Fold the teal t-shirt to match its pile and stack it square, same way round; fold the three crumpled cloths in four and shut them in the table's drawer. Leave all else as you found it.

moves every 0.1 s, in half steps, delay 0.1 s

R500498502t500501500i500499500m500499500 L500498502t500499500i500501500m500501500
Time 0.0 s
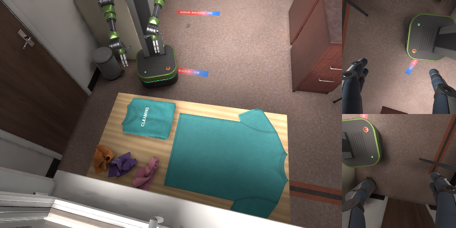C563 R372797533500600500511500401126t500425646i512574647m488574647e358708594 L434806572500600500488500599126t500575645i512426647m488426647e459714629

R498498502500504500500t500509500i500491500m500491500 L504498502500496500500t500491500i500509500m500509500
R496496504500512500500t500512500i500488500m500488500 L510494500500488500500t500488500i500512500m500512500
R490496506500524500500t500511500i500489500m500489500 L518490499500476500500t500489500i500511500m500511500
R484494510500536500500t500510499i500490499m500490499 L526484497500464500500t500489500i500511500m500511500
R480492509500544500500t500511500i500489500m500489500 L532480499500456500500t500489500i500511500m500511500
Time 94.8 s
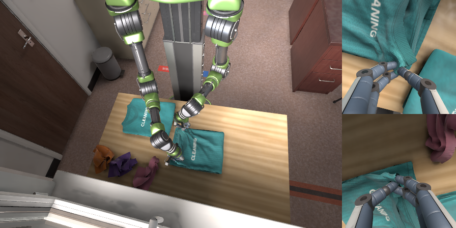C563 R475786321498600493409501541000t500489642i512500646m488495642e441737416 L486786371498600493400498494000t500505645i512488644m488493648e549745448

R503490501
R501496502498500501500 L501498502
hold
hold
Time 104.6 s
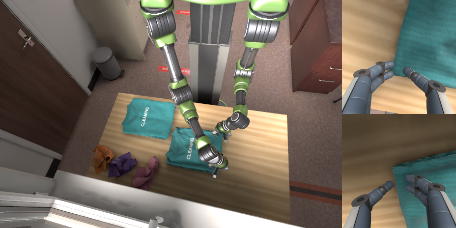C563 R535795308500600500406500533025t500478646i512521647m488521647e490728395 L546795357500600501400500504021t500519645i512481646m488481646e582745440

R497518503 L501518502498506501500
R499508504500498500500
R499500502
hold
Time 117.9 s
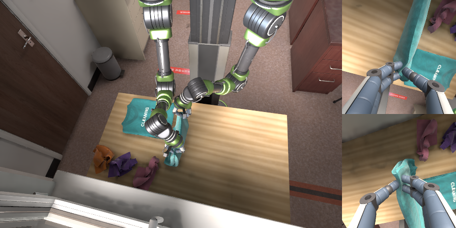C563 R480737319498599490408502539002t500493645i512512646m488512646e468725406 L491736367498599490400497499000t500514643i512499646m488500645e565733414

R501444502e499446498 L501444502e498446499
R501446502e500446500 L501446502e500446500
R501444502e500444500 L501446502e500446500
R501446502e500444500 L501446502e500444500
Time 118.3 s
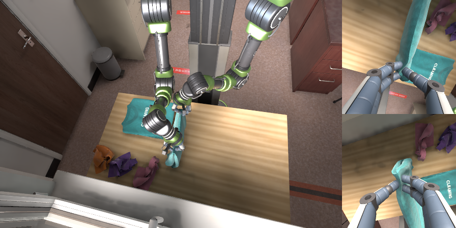C563 R480727318498599490408502539002t500493645i512512646m488512646e468716406 L491727367497599490400497499000t500514643i512499646m488500645e565724414

R501442502e499444498 L501442502e499444498
R501444502e500444500 L501444502e500444500
R501442502e501444498 L501442502e499444498
R503442503e501444498 L501444504e500444500
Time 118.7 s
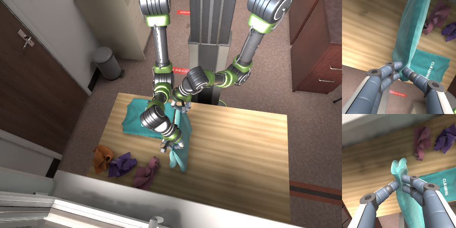C563 R480718318498599490408502539002t500493645i512512646m488512646e468707406 L491718367497599490400497499000t500514643i512499646m488500645e565715414

R503444503e501444498 L503444503e500446500
R503446503e500446500 L503448503e500446500
R501456502e501448504 L502456501e505448503
R501468502e501460504 L501468502e505458503
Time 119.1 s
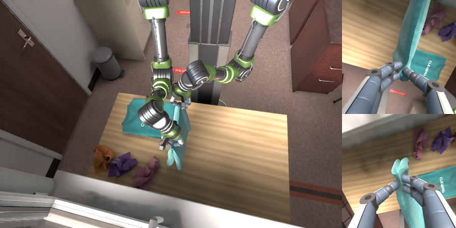C563 R480709318498599490408502539002t500493645i512512646m488512646e469698406 L491709367497599490400497499000t500514643i512499646m488500645e565706414

hold
hold
hold
hold
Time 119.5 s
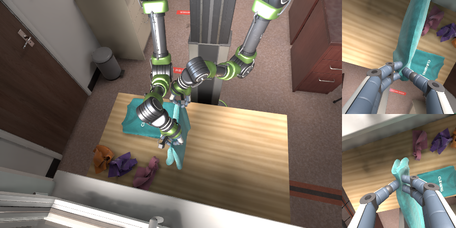C563 R480706319498599490408502539002t500493645i512512646m488512646e469693406 L491705367497599490400497499000t500514643i512499646m488500645e566701415

hold
hold
hold
hold
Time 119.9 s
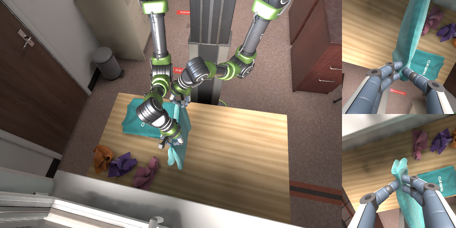C563 R480706318498599490408502539002t500493645i512512646m488512646e469693406 L491705367497599490400497499000t500514643i512499646m488500645e566701415

hold
hold
hold
hold
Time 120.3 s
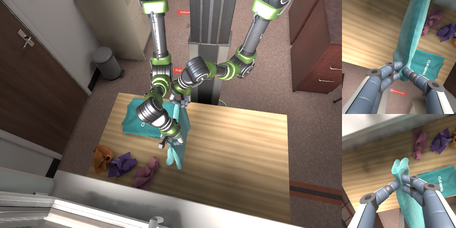C563 R480706318498599490408502539002t500493645i512512646m488512646e469693406 L491705367497599490400497499000t500514643i512499646m488500645e566701415

hold
hold
hold
hold
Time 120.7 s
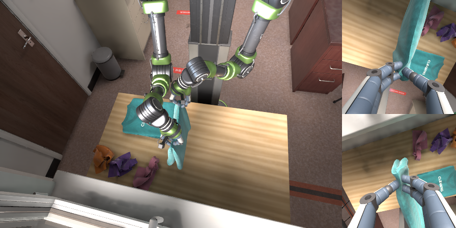C563 R480706318498599490408502539002t500493645i512512646m488512646e469693406 L491705367497599490400497499000t500514643i512499646m488500645e566701415

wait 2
B499496500
B496489500
B493481500
B491473500
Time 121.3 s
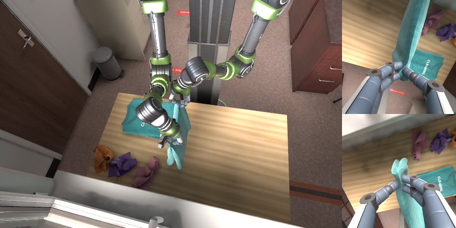C563 R478706319498599490408502539002t500493645i512512646m488512646e467693407 L489705367497599490400497499000t500514643i512499646m488500645e564701416

B488465500
B486458500
B483452500
B482446500
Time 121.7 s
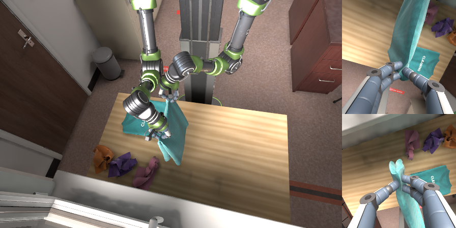C563 R464705328498599490408502539002t500493645i512512646m488512646e455693415 L475705376497599490400497499000t500514643i512499646m488500645e552701423

B480441500
B479438500
B477435499
B476432499
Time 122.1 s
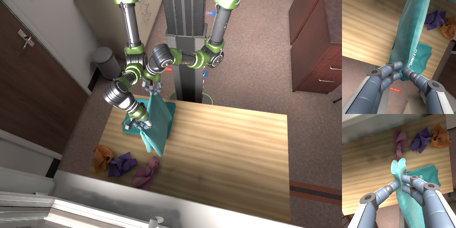C563 R442706341498599490408502539002t500493645i512512646m488512646e434693427 L453705389497599490400497499000t500514643i512499646m488500645e531701436

B476430500
B476430500
B476431500
B477433500
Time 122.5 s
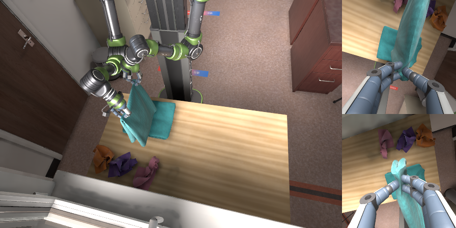C563 R416705357498599490408502539002t500493645i512512646m488512646e408693443 L427705405497599490400497499000t500514643i512499646m488500645e505701451

B478435500
B479439500
B480443500
B482449500
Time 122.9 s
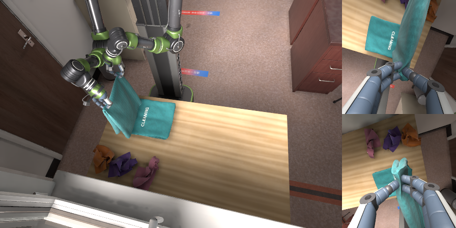C563 R392706371498599490408503539002t500493645i512512646m488512646e384693457 L403705420498599490400498499000t500514643i512499646m488500645e481701466

B485454499
B487461499
B489468500
B491476500
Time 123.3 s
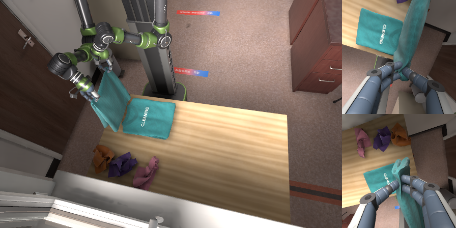C563 R375705381498599490408503539002t500493645i512512646m488512646e366693468 L386705430498599490400498499000t500514643i512499646m488500645e464701476

B495484500
B497492500
hold
hold
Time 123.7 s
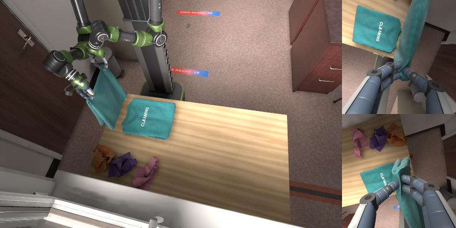C563 R370705385498599490408503539002t500493645i512512646m488512646e360693472 L381705433498599490400498499000t500514643i512499646m488500645e457701480

hold
hold
hold
hold
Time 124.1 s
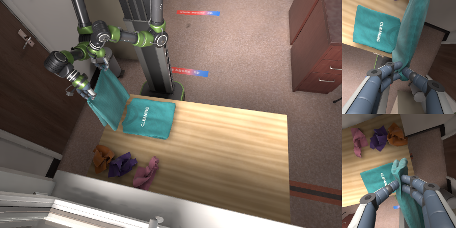C563 R371705384498599490408502539002t500493645i512512646m488512646e360693472 L382705432497599490400497499000t500514643i512499646m488500645e457701480

hold
hold
hold
hold
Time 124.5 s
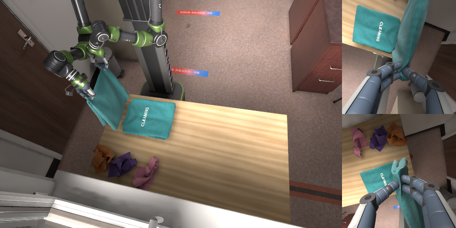C563 R371705384498599490408502539002t500493645i512512646m488512646e360693472 L382705433497599490400497499000t500514643i512499646m488500645e457701480

hold
hold
hold
hold
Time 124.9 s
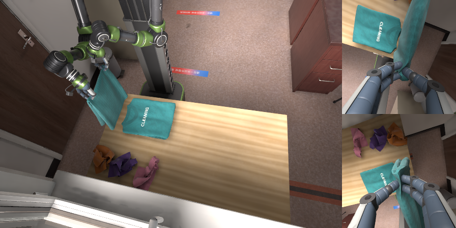C563 R371705384498599490408502539002t500493645i512512646m488512646e360693472 L382705433497599490400497499000t500514643i512499646m488500645e457701480

hold
hold
hold
hold
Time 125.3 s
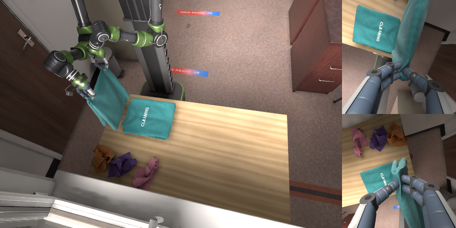C563 R371705384498599490408502539002t500493645i512512646m488512646e360693472 L382705433497599490400497499000t500514643i512499646m488500645e457701480

hold
hold
hold
hold
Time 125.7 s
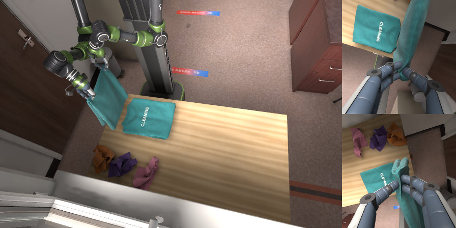C563 R371705384498599490408502539002t500493645i512512646m488512646e360693472 L382705433497599490400497499000t500514643i512499646m488500645e457701480

hold
hold
hold
hold
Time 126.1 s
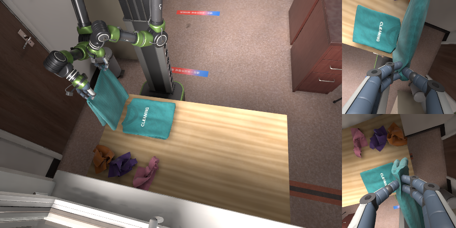C563 R371705384498599490408502539002t500493645i512512646m488512646e360693472 L382705433497599490400497499000t500514643i512499646m488500645e457701480

hold
hold
hold
hold
hold
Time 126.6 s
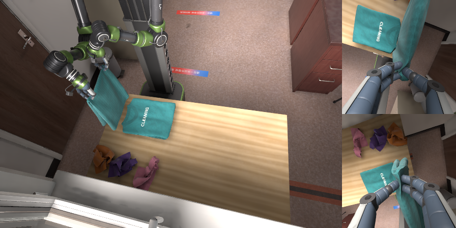C563 R371705384498599490408502539002t500493645i512512646m488512646e360693472 L382705433497599490400497499000t500514643i512499646m488500645e457701480

hold
hold
hold
R495506504 L495506504
R487514506 L487516506
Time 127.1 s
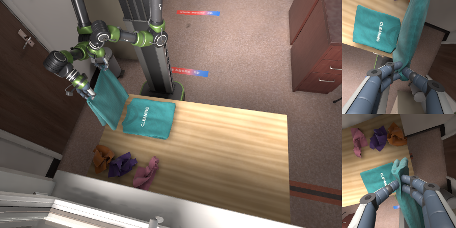C563 R371705384498599490408502539002t500493645i512512646m488512646e360693472 L382705433497599490400497499000t500514643i512499646m488500645e457701480

R478526509502500499500 L476528510502500499500
R472534511 L470536511
R480542508 L478542509
R495544504 L494544506
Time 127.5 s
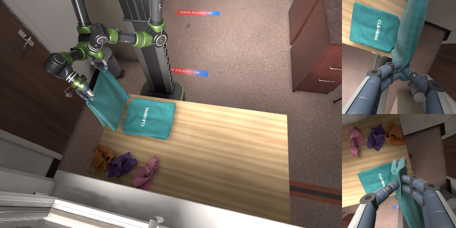C563 R367710385499600491408502539002t500493645i512512646m488512646e359693474 L378710434498600491400498499000t500514643i512499646m488500645e457701481

R520540498 L519540500500500500500
R540532494 L540534494
R554526492 L553526490
R557524489 L559524488
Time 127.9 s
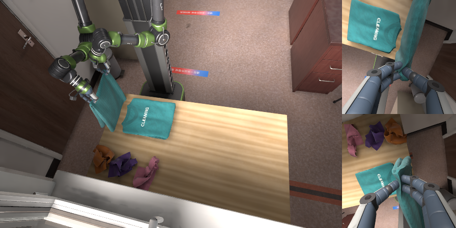C563 R370717385499600491408502539002t500493645i512512646m488512646e359695477 L380717433498600491400498499000t500514643i512499646m488500645e460701483

R557524489 L559524488498500501500
R557522489498500501500 L557524489
R555522489 L556524491
R556524491496500501500 L554526492497500499500
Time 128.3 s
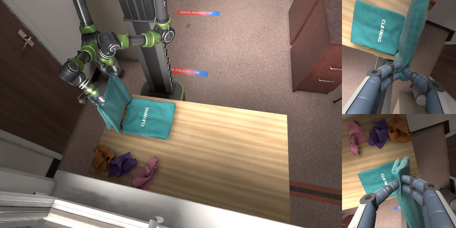C563 R379721383498600491408502539002t500493645i512512646m488512646e362694476 L390721431498600491400498499000t500514643i512499646m488500645e467702488

R554528492 L554528492
R552532492 L551532490
R550534491 L550534491498500501500
R548536492 L550536491
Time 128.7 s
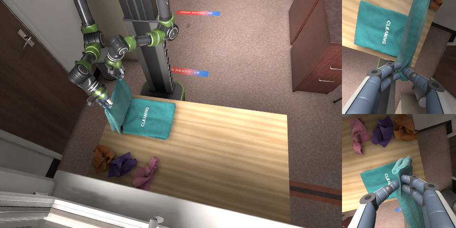C563 R388726381497599490408502539002t500493645i512512646m488512646e365694476 L399726429498599490400498499000t500514643i512499646m488500645e473702493

R548536492497500499500 L548538493
R548538492 L548538492498500501500
R548536492 L546538494
R546538492498500501500 L546538492
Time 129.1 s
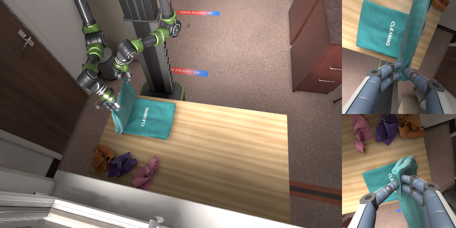C563 R396732379498599489408502539002t500493645i512512646m488512646e368694476 L407732427498599489400498499000t500514643i512499646m488500645e477701498

R546538492 L546538492
R546538492 L546538492498500501500
R548538492 L546540494
R546538492497500499500 L546540494
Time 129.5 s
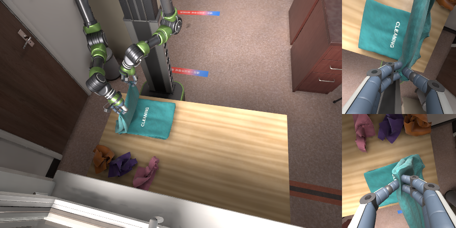C563 R404739377497599489408502539002t500493645i512512646m488512646e370693475 L415739425497599489400497499000t500514643i512499646m488500645e479701503

R546540494 L546542494497500499500
R544540493 L544540493
R544540493498500501500 L544542493
R542540493 L544542493
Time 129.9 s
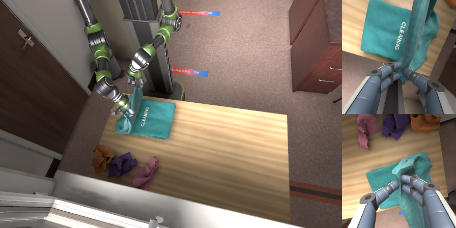C563 R412746375498599488408502539002t500493645i512512646m488512646e373692473 L422746424498599488400498499000t500514643i512499646m488500645e479700508

R542542493 L542542493498500501500
R542542493497500499500 L542542493
R542542493496500499500 L542542493
R542540493 L542542493
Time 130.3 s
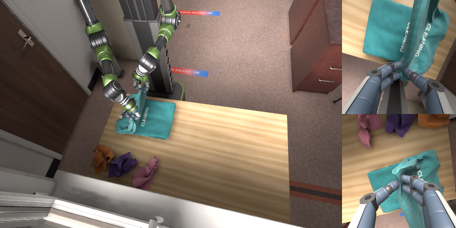C563 R419753374497599488408502539002t500493645i512512646m488512646e376690470 L429753422497599487400497499000t500514643i512499646m488500645e478699511

R534534496 L536536495
R528526496 L527526498498500501500
L516516499
R506506500
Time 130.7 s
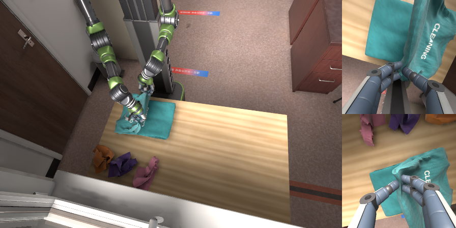C563 R424759373497599486408502539002t500493645i512512646m488512646e380688467 L435759421497599487400497499000t500514643i512499646m488500645e476699512

hold
hold
R499498503
hold
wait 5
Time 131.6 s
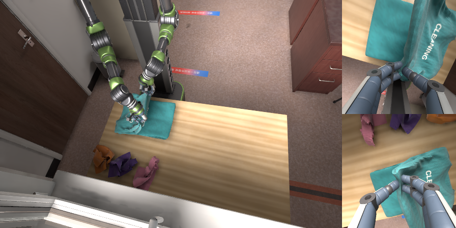C563 R425760373497599486408503539002t500493645i512512646m488512646e380688466 L436760421497599486400497499000t500514643i512499646m488500645e475699513

L499498503
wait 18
L499498503
hold
Re500512500 Le500512500
R499496503e499520503 Le500520500
Re499530503 L499498503e500528500
Re499532503 Le500530500
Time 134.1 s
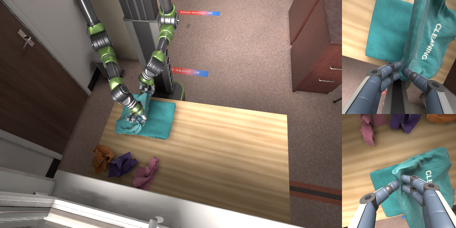C563 R425760373497599486408503539002t500493645i512512646m488512646e380689467 L436760421497599486400497499000t500514643i512499646m488500645e475700513

Re499534503 Le499534498
Re499540503 L499496503e499538498
Re499544503 Le499544496
Re500548500 Le499548496
